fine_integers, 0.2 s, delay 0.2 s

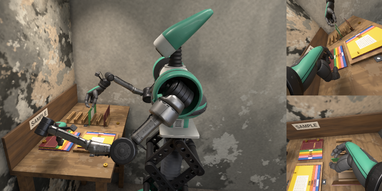R 497 -156 1012, -1 63 -78, 92 -31 -26, 22, tips 15 28 124, 23 65 125, 6 66 125, -10 41 66, -22 39 59. L 544 136 949, 5 -26 -96, -15 95 -26, 17, tips 17 -25 106, 17 -70 108, 6 -43 75, -10 -40 66, -21 -39 60. Base. Camera 144 908 1500, 2 -94 -35, -100 -4 6
49716,-15594,101228,-21109,-13895,-4819,2187,1515,2846,12427,2333,6491,12504,610,6574,12533,-954,4066,6582,-2155,3913,5948,54421,13636,94913,-2401,30799,-4116,1696,1676,-2451,10649,1691,-6954,10765,604,-4340,7451,-966,-4043,6642,-2080,-3947,5983,0,0,0

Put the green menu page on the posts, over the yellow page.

50745,-21715,100303,-20793,-19410,-5012,2217,1518,2838,12473,2329,6486,12505,608,6575,12530,-962,4051,6526,-2141,3874,5961,54413,13635,94910,-2401,30800,-4108,1725,1676,-2445,10650,1696,-7018,10763,600,-4343,7464,-972,-4056,6647,-2055,-3947,5986,16,5,1
